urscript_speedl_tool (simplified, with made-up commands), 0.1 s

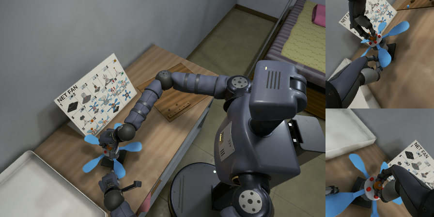R -218 937 410, 0 100 0, -95 0 32, 19, tips 13 30 124, 24 63 125, 5 65 124, -10 43 56, -22 42 51. L -175 986 238, 0 100 1, 49 0 -87, 0, tips 33 -78 95, 29 -111 121, 6 -40 64, -10 -37 59, -22 -38 55. Base. Camera 1088, 4 82 57, 100 -5 0

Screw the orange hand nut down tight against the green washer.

right: speedl(in_tool([0.000, 0.000, 0.000, 0.00, 0.00, 0.00]), a=5)
right: rq_move(243)
right: set_thumb([0.000, 0.000, 0.000])
right: set_index([0.000, 0.000, 0.000])
right: set_middle([0.000, 0.000, 0.000])
right: set_ring([0.000, 0.000, 0.000])
right: set_little([0.000, 0.000, 0.000])
left: speedl(in_tool([0.000, 0.000, 0.000, 0.00, 0.00, 0.00]), a=5)
left: rq_move(255)
left: set_thumb([0.000, 0.000, 0.000])
left: set_index([-0.001, 0.009, 0.006])
left: set_middle([0.000, 0.000, 0.000])
left: set_ring([0.000, 0.000, 0.000])
left: set_little([0.000, 0.000, 0.000])
set_base([0.000, 0.000, 0.00])
